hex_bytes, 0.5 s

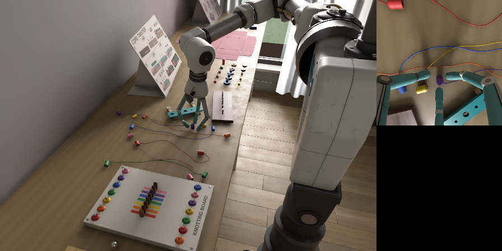R 22 625 861, -6 100 7, -67 -9 74, 31, tips 0 -26 201, 17 10 199, -17 10 199. Base. Camera 645, 0 59 81, 100 -1 0

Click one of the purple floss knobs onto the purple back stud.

8087FF7F882980780FD9C8008547F080080080080D7F9800800800800
